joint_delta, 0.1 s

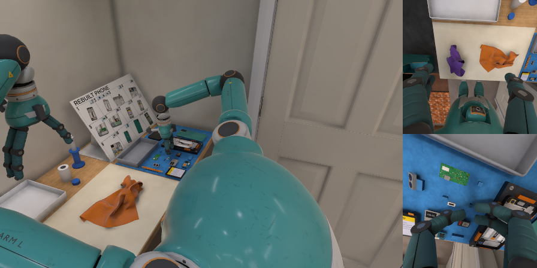R joints 99 104 -89 109 98 -76 92, 411 -462 21, -9 -7 -99, 40 -91 3, 12, tips 0 -15 129, 12 15 131, -12 14 131. L joints 131 44 -60 80 -71 115 -17, 480 45 314, 0 0 -100, 0 -100 0, 126, tips 0 75 145, 12 -74 147, -12 -74 147. Torso joints 400. Base. Camera -37 379 664, 29 -81 -50, -94 -34 2

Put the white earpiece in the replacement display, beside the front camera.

R490504507538505519700501t500500500i500500500m500500500 L499500500500500500500500 B500500500
